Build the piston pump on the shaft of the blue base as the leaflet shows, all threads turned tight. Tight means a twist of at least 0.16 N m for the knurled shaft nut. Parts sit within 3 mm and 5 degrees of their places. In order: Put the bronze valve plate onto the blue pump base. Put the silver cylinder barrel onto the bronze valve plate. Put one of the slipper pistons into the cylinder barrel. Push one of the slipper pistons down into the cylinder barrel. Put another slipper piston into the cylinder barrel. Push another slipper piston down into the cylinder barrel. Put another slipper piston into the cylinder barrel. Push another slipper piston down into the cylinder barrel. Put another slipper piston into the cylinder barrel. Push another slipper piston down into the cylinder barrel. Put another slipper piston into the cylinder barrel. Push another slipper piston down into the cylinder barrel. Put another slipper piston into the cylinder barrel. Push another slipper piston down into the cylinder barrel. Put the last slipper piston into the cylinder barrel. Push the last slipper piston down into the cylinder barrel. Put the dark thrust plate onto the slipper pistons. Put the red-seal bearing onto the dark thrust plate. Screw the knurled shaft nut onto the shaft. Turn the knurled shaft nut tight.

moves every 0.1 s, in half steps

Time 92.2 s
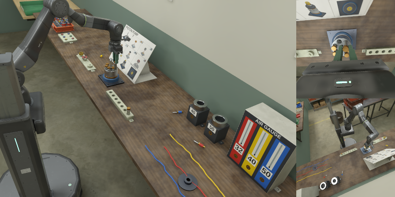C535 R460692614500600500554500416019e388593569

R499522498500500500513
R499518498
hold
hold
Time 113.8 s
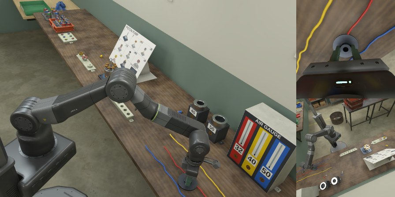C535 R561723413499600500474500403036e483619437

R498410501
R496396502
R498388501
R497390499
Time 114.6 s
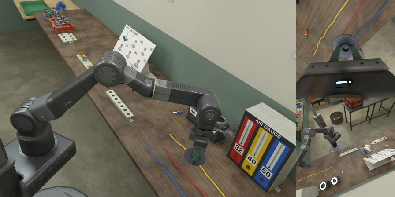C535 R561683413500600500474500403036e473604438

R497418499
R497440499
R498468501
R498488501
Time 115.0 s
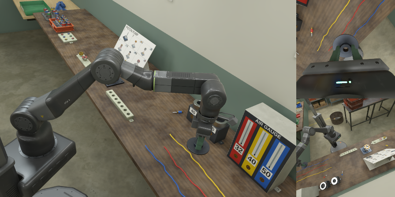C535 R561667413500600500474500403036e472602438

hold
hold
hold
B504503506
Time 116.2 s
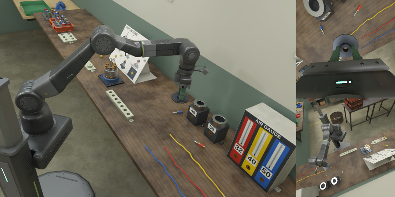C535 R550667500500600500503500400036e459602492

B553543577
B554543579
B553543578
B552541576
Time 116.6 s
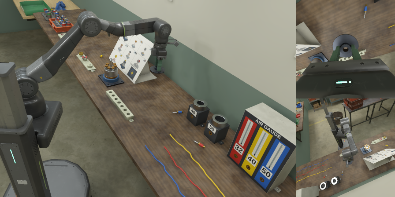C535 R522667566500600500526500403036e435602537

B550539572
R498496496502500499500 B546536567
B541533561
B536528553
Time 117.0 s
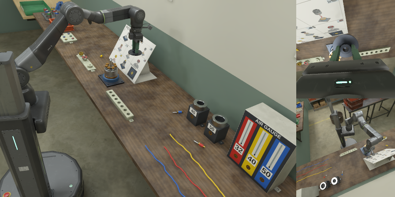C535 R491667610500600500543500410036e407602571

B530522543
B523517532
R500496496 B516511522
B508505511
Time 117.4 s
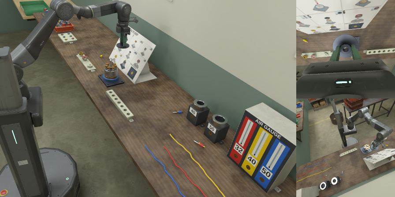C535 R469667634500600500552500415036e390602585

hold
hold
hold
hold
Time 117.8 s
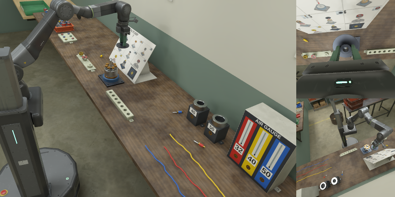C535 R469667634500600500552500415036e389602586

hold
hold
hold
R483506484
R468516466
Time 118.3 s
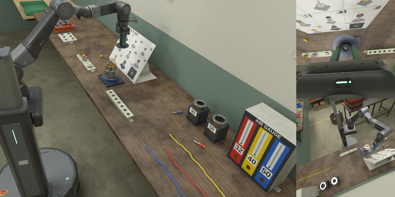C535 R468668633500600500552500415036e388600585

R454522451
R447528445
R446532442
R447530445
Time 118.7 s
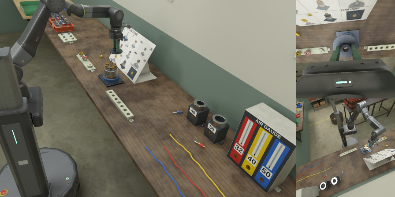C535 R458675622500600500552500415036e380589577

R459522455
R469514468
R483506484
hold
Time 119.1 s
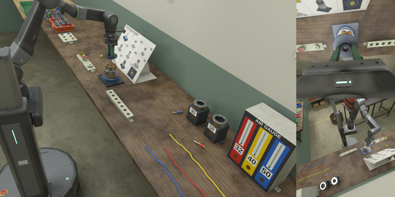C535 R451679615500600500552500415036e376584573

hold
hold
hold
R499506498
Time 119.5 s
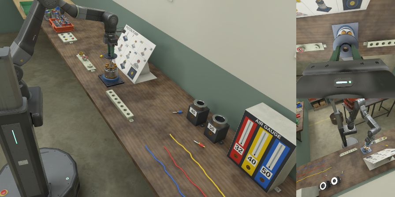C535 R451679615500600500552500415036e376584573

R499516498
R499520498
R499518498
R499522498
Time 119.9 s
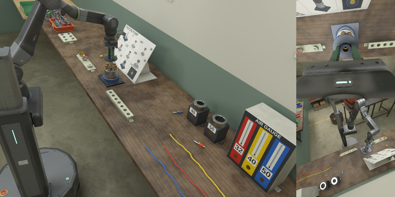C535 R452684615500600500552500415036e377586574

R497530499
R497536499
R497538499
R499534498
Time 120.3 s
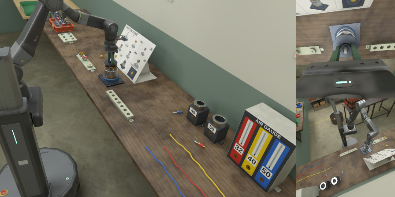C535 R452693615500600500552500415036e380588576

R499526498500500500520
R497512499
hold
hold
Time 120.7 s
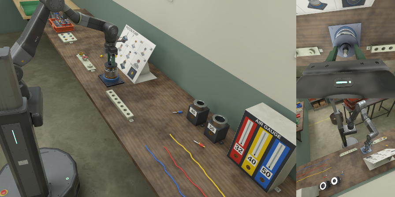C535 R452695615500600500552500415056e381589577

hold
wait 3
R499472498
R499444498
R496430500
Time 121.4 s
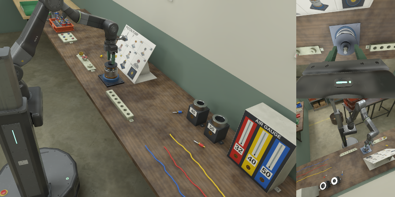C535 R452690615500600500552500415056e379587575

R492432506499500498504
R479450521
R463470538500500500500
R446494554
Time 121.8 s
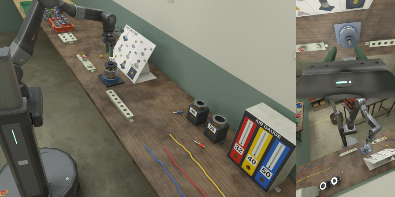C535 R449680618501600500552500415058e374584575

R434510567
R429520574
R430526571
R432530570
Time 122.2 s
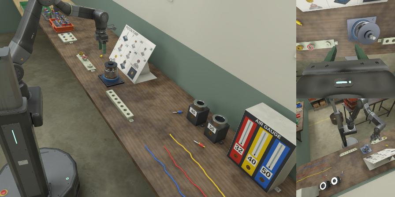C535 R433683634501600500552500415060e368584581

R432532570
R432534570
R433536568
R433536568
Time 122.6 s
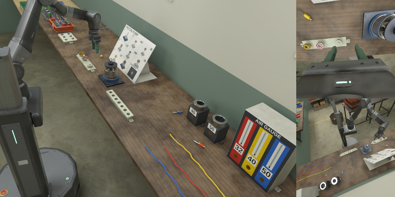C535 R418690649500600500552499415060e362587590

R433538568
R434540567
R436542566
R440546564
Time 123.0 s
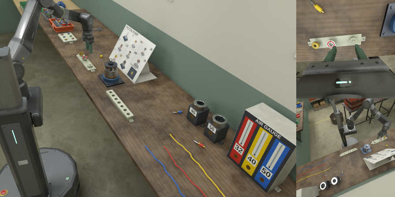C535 R404699664501600500552499415060e357593600

R443546558
R454538544
R467528529
R483514515
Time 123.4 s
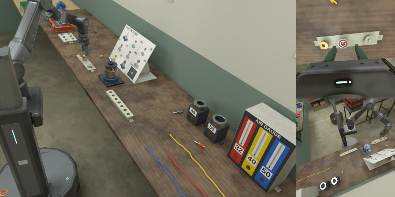C535 R394708674500600500552499415060e353599608

hold
hold
hold
hold
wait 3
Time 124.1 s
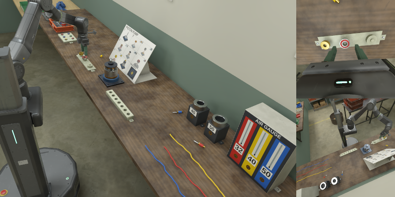C535 R394709675500600500552500415060e353600608

R500496496
hold
hold
hold
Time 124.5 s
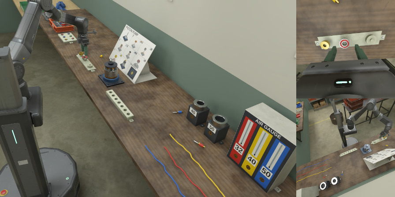C535 R394709675500600500552500415060e353599608

R498526501
R496550502
R496554502
R497540499
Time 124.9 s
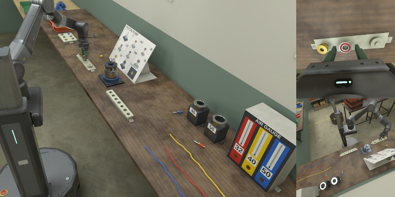C535 R393718675500600500552500415060e354604611

R498520496
R498506496
hold
R499498498500500500460
R499498498500500500460
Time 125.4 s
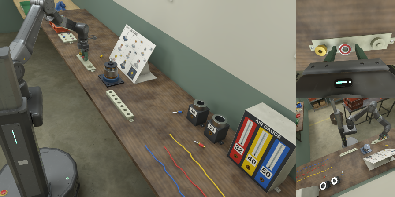C535 R393720675500600500552500415060e354605613

R499498498500500500460
R499498498500500500460
R499498498500500500490
R499498498502500499490
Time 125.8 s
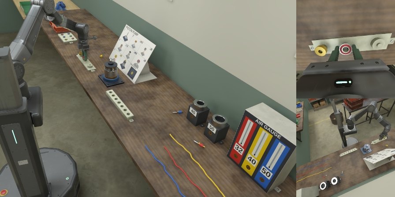C535 R393720675500600500552500415041e354605613

R499498498502500499490
hold
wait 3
R498470496
R502442495
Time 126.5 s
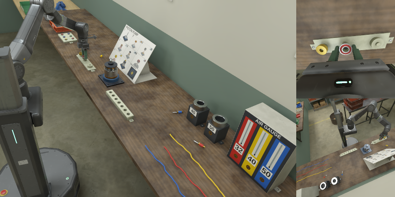C535 R393716675500600500552500415041e354604612

R514424482
R528422467
R542424449
R551430440
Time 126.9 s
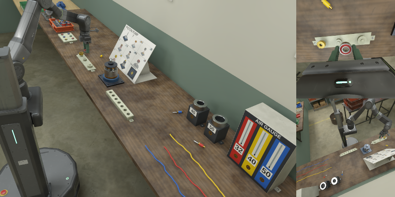C535 R401701667500600501552500415041e355595603

R559434434
R560440431
R561444429
R563446428
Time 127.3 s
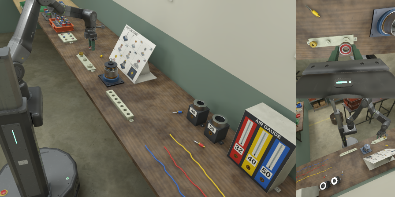C535 R413690655500600501552500415041e359587592

R566448429
R565452427
R566458424
R568464423
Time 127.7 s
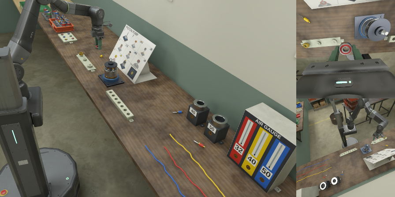C535 R429679638500600501552500415041e364583582

R569474423
R569486423
R569502423
R565514427
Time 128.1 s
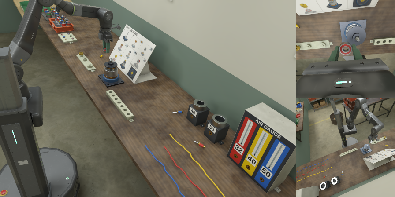C535 R443677624500600501552500415041e371583576

R552518442
R536518459
R516510479
hold
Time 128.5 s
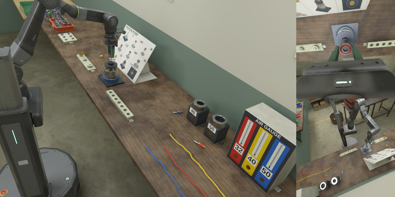C535 R452681614500600500552500415041e377585573

R497498499
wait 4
R496498502
hold
hold
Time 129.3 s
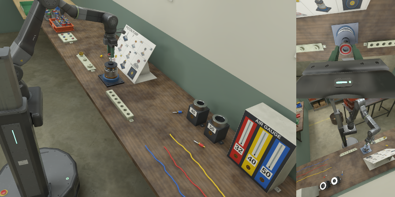C535 R451681615500600500552500415041e376585573

hold
R497508499
R497516499
R498520501
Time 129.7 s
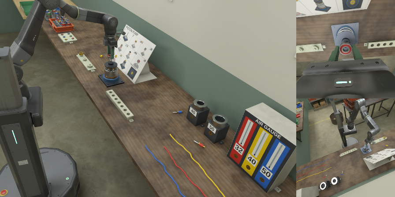C535 R451683615500600500552500415041e377585574

R500518500
R499520498
R496520497
R497522499
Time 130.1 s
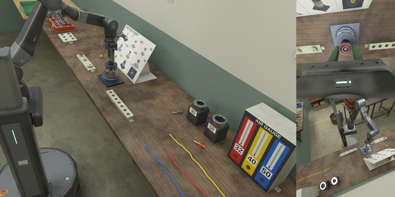C535 R451688615500600500552500415041e378587575

R498522501500500500510
R497514499500500500509
hold
hold
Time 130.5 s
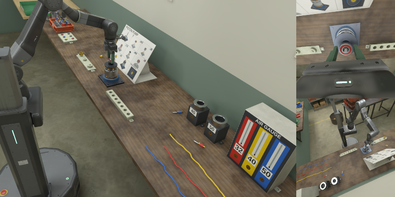C535 R451690615500600500552500415050e379587576

R499496498
R499486498
R497474499
R497470499
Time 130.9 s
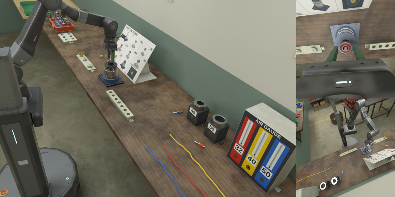C535 R451688615500600500552500415050e378587575

R497474499
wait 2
R497498499
R497498499500500500469
hold
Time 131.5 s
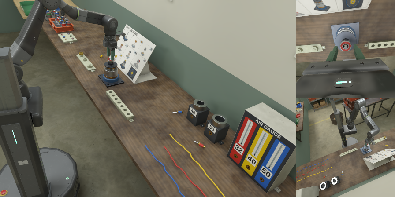C535 R451685615500600500552500415050e377586574

hold
hold
hold
hold
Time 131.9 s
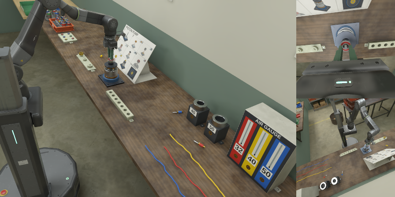C535 R451685615500600500552500415019e377586574

R499504498
R499516498
R499524498
R498524501
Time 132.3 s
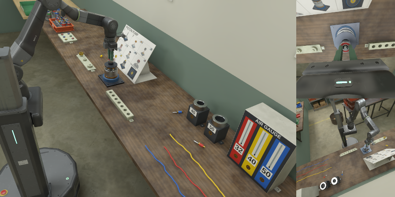C535 R451687615500600500552500415019e378586575

R498528501
R498536501
R498536501
R498532501
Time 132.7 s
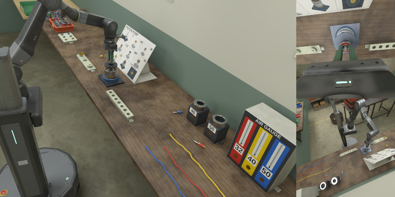C535 R451689614501600501552500415019e379587575

hold
hold
R498502501
R496474502
R492448506500498500500
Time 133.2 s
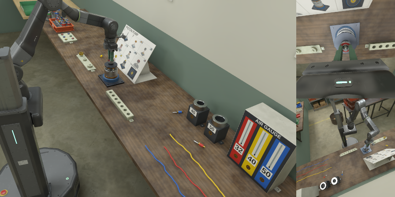C535 R452687615500600500552500415019e378587575

R484438512500494500535
R465456534500484500500
R448480558500474500500
R436498575500466500500
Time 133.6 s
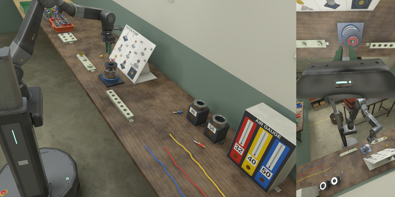C535 R445678622500600500561500421023e373584576

R431510579500464500500
R430520580500464500500
R430524580502464499500
R430524580502464499500
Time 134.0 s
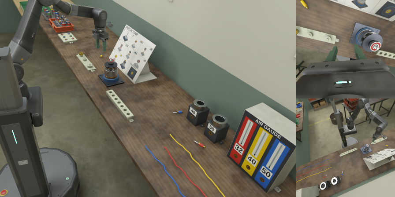C535 R430682639500600500580500441054e366585583

R431524577500466500500
R431526577500466500500
R431526579500466500500
R431526577501466502500
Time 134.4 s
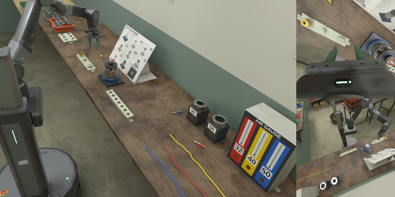C535 R415688657501600500593499463054e360589593

R432528577501468502500
R432530577502470499500
R432534577502472499500
R433536574500476500500
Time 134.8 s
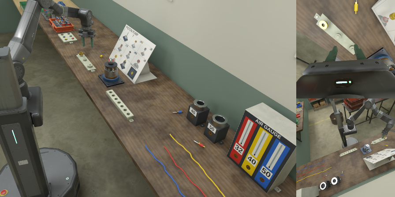C535 R400695673501600500599499485054e355595603

R435540573501480502500
R438544570503486501500
R442546565502490499500
R453540551
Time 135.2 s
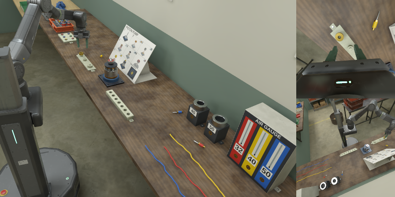C535 R387704689500600500600500497054e349605614

R468530535
R484514517
hold
hold
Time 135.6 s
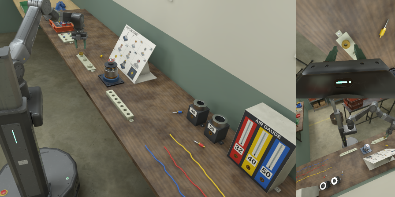C535 R382709694500600500600500498054e347609618

hold
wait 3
R500498496
hold
hold
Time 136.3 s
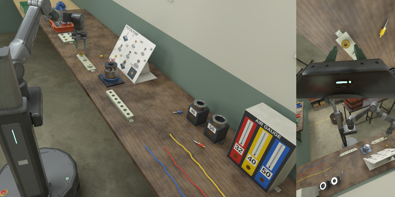C535 R383709694500600500600500498054e347609618

hold
R498522492
R498548487
R499554489
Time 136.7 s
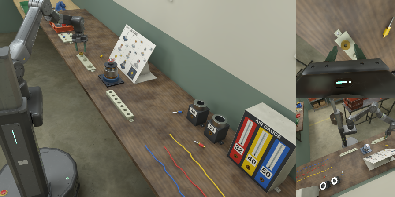C535 R383714693500600500600500498054e348611619

R500540496
R498520496
R498506496
hold
R499498498500500500460
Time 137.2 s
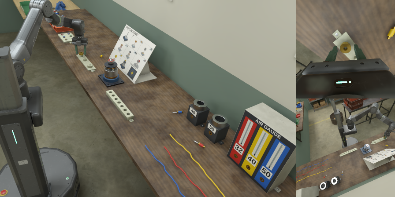C535 R383720692500600500600500498054e348613620

R499498498500500500460
R499498498500500500460
R499498498500500500460
R499498498500500500490
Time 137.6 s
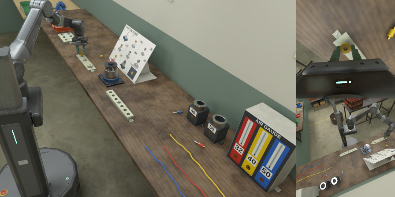C535 R383720692500600500600500498035e348613620

R499498498500500500490
R498498496500500500490
hold
hold
R499498498
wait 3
R499472498
R502446495500498500500
